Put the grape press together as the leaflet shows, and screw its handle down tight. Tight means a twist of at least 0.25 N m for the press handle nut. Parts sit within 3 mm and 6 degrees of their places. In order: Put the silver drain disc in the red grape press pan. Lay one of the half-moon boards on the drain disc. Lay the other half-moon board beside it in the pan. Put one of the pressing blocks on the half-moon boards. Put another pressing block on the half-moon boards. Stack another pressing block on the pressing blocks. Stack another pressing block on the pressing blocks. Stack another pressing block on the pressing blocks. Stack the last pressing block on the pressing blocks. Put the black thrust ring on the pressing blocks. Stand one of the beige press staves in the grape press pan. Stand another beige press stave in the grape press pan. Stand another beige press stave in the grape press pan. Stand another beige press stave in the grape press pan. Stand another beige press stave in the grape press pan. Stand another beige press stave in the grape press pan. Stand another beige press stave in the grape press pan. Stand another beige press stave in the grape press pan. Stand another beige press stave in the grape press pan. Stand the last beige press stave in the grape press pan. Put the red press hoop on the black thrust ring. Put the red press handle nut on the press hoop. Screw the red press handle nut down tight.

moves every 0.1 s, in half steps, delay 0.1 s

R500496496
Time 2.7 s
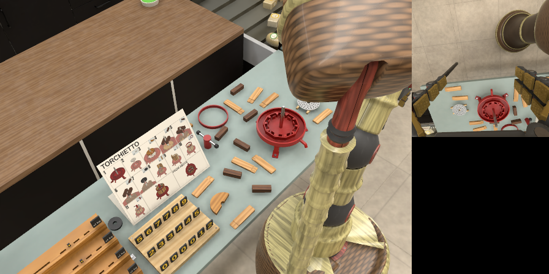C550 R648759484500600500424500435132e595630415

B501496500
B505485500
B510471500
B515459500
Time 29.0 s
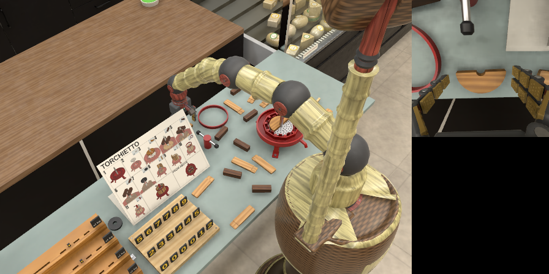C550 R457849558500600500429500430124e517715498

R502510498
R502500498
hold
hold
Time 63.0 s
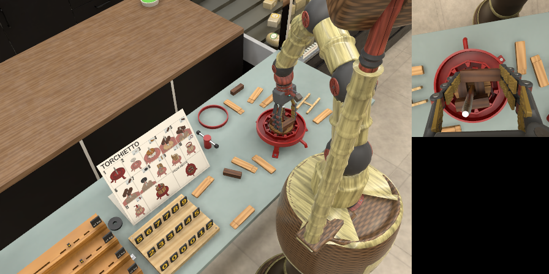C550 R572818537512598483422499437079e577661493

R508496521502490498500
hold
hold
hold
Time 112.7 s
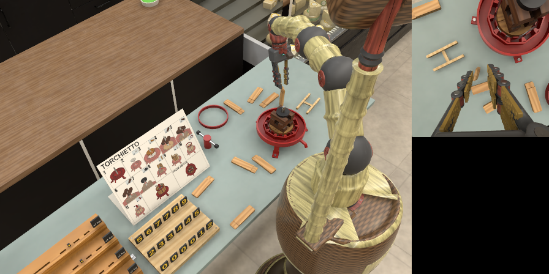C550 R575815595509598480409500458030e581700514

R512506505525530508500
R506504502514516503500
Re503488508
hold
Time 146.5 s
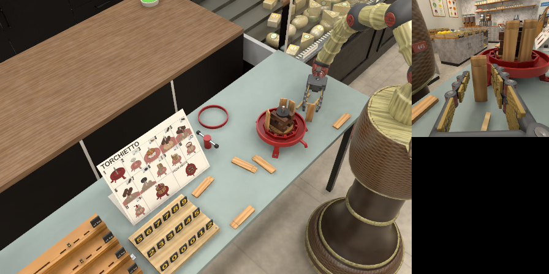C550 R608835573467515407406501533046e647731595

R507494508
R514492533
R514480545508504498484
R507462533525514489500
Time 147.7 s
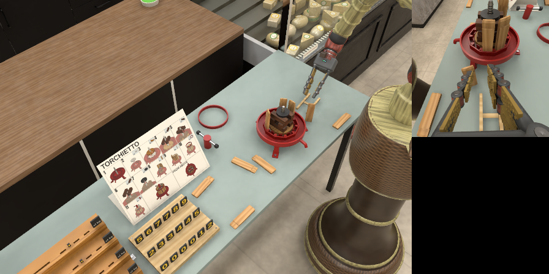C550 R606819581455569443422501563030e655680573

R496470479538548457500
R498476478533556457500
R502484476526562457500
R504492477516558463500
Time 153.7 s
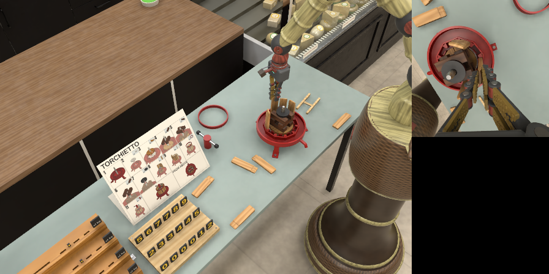C550 R563806562500600500456500590007e616649537

R503508502
R503500502
hold
hold
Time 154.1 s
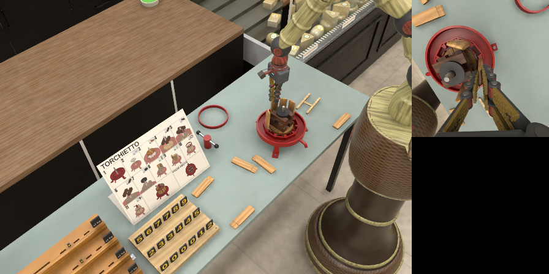C550 R563808562500600500456500590007e615650537

hold
hold
R503496502
hold
hold
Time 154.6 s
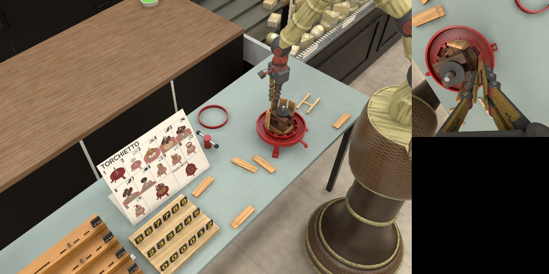C550 R563808562500600500456500590007e615650537

R503508502
R503520502500500500511
R504518500
hold
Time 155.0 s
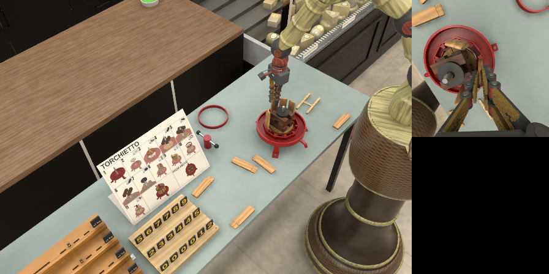C550 R563811562500600499456501590007e614652538

hold
hold
hold
R502498501
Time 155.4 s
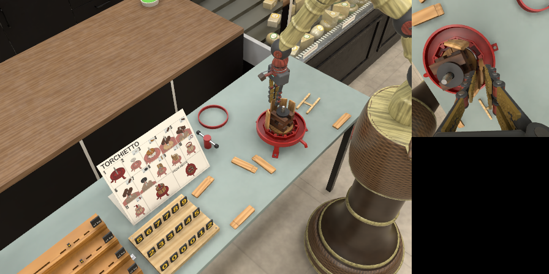C550 R563811562500600500456500590018e613652538

hold
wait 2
R503472499
R501448498500500500530
R492436482500498500500
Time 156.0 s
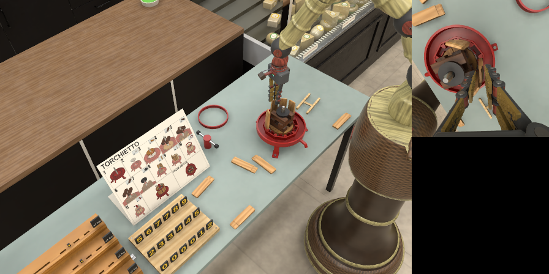C550 R563808562500600500456500590018e614651538

R481446460500496500500
R463468427501494498500
R451492399501492498500
R450510385501492498500
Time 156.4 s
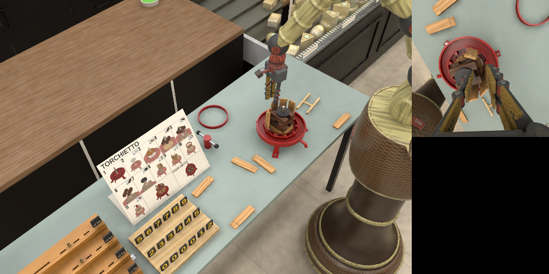C550 R557799551501600500453500588033e617646530

R453518384501494498500
R461524385499494497500
R465526386499494497500
R468532386501494498500
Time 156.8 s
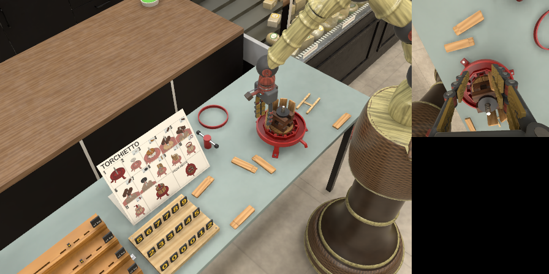C550 R546804526503600502449500586048e609650517

R465536386501494498500
R467538387501492498500
R467540387499492497500
R468542388499492497500
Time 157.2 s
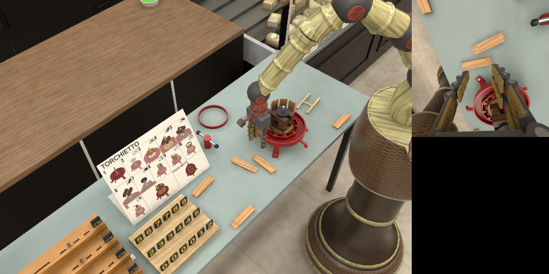C550 R538812502506600504444500583048e600658503

R466542389500492500500
R466540389500492500500
R466540389500490500500
R466542389501490498500
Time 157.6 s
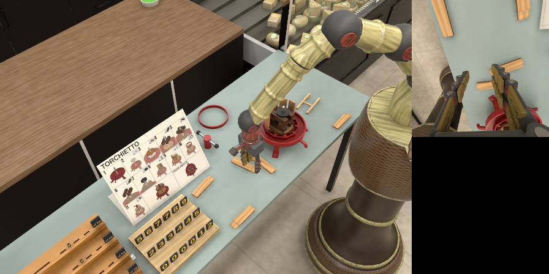C550 R529823475507600506438500579048e590672485

R465542391501490498500
R465542391500490500500
R464540393500490500500
R469538400501490498500
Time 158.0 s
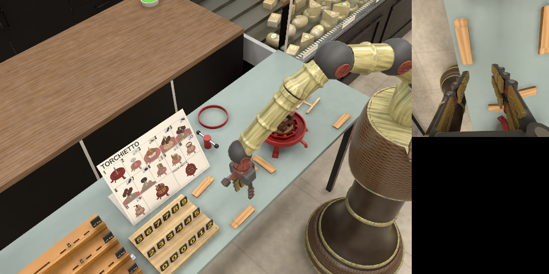C550 R522831454509599508434500575048e586684474

R474532412501492498500
R481524436
R488512459499498502500
R496504482
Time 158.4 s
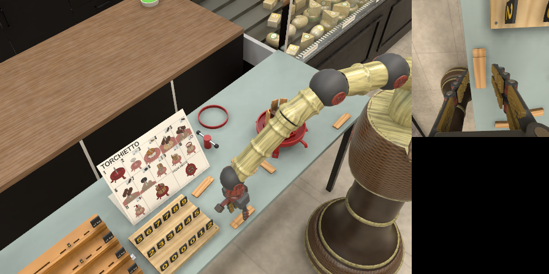C550 R516838437510599511430500572048e583699463

R500498496497498501500
hold
hold
R501514503
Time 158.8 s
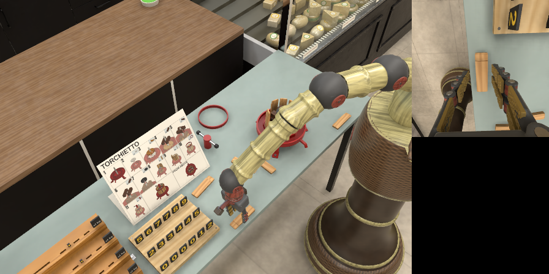C550 R516839436510599510429500571048e583702462

R498530503
R500538504500502500500
R502534505501502503473
R504528505
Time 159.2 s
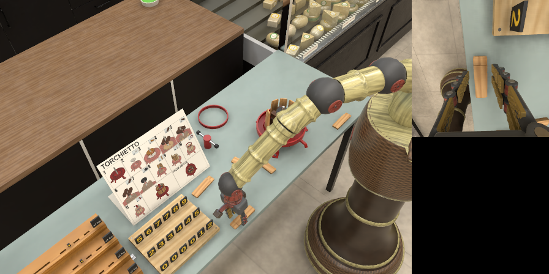C550 R515846436510599510430500571048e582707462

R507520504
R505508503
hold
hold
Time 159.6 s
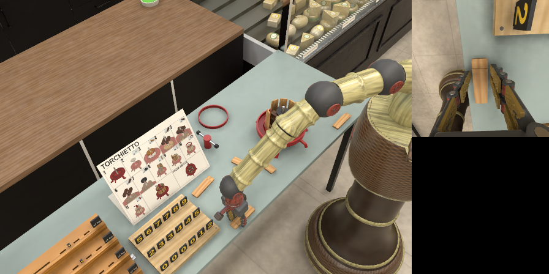C550 R515850437509599510430499571037e581710461

hold
hold
R508472507497498501500
R514450517496496503500
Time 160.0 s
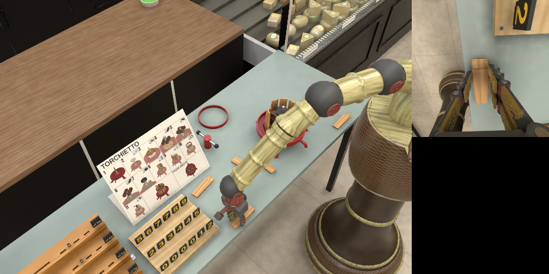C550 R515850437509599510430500571031e581710461

R531438543491494509500
R553446569487488511500
R567450585484486512500
R572452588484484512500
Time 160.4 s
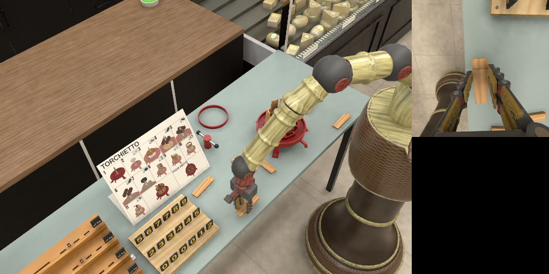C550 R523839447501600502425500566031e586691468

R576456586487484511500
R578458585488486509500
R581460584487486507500
R580460586487486507500
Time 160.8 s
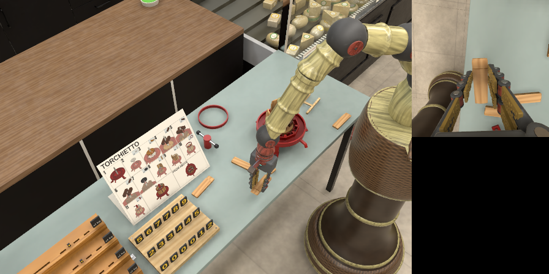C550 R539830466493599491418499558031e594671482

R579462583487488507500e537452569
R579462581487488507500e541458566
R579464581487488507500
R582466583487488507500
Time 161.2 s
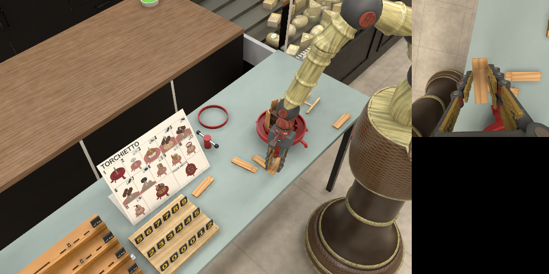C550 R556822483488597481414499551031e605659498

R583464585486490508500
R585466586484490507500
R583468590483492506500
R579472592483492506500e548490577
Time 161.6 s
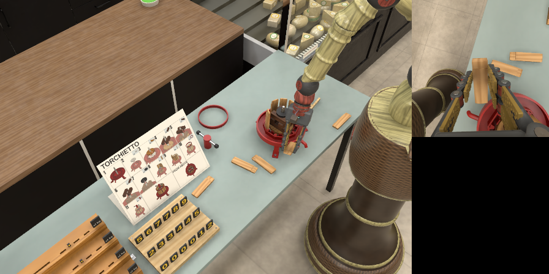C550 R574815501483593469411499545031e624654514

R576476593480492507500
R574480597476492510500
R572484600474492510500
R568490600471492511500
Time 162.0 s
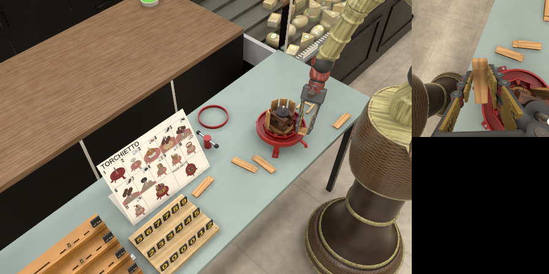C550 R590810521478585453409499541031e636653531

R561498603466490511500
R557506607461488513500
R547514604459486512500
R538524592462486511500
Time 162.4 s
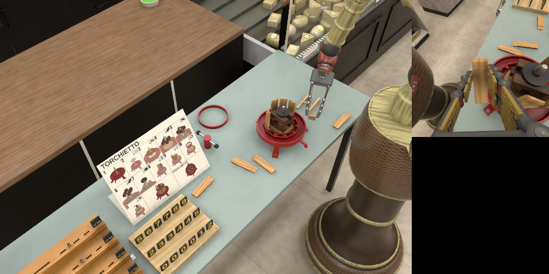C550 R602810543473567431406499535031e642664557

R530528581464486512500
R521532569465486510500
R512536560467484507500
R508540555468482505500
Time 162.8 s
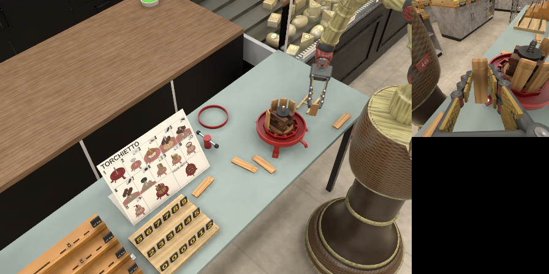C550 R607816560476543413403499526031e642686581

R506544551469484506500
R501548547470484504500
R498550540473482503500
R497546526481486501500
